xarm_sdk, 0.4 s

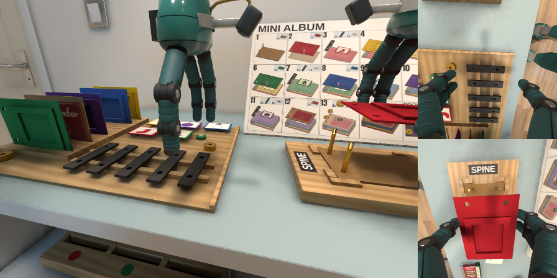R 524 -42 965, 3 1 -100, 96 28 4, 95, tips 0 -57 145, 12 56 147, -12 56 147. L 389 192 946, 2 -1 -100, -96 -27 -1, 110, tips 0 64 145, 12 -63 147, -12 -62 147. Base. Head 30 21. Camera 185 47 1019, 81 47 -36, 50 -87 0
right.set_servo_cartesian([524.2, -42.0, 964.9, 178.0, -0.2, 106.0])
right.set_gripper_position(642)
right.move_thumb(0.0, -56.7, 145.2)
right.move_index(11.5, 55.6, 146.7)
right.move_middle(-11.5, 55.6, 146.7)
left.set_servo_cartesian([389.1, 192.0, 946.5, -179.3, -0.8, -74.4])
left.set_gripper_position(740)
left.move_thumb(0.0, 64.2, 145.4)
left.move_index(11.5, -63.0, 147.0)
left.move_middle(-11.5, -62.3, 147.0)
base.move(0.0, 0.0, 0.0)
head.move(30.0, 20.9)

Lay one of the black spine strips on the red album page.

right.set_servo_cartesian([524.4, -42.1, 964.6, 178.0, 0.0, 105.9])
right.set_gripper_position(544)
right.move_thumb(0.0, -49.9, 146.1)
right.move_index(11.5, 51.1, 147.2)
right.move_middle(-11.5, 51.0, 147.2)
left.set_servo_cartesian([388.6, 192.0, 936.3, -179.2, -0.7, -74.4])
left.set_gripper_position(742)
left.move_thumb(0.0, 63.8, 145.5)
left.move_index(11.5, -63.4, 147.0)
left.move_middle(-11.5, -62.7, 146.9)
base.move(0.0, 0.2, 0.0)
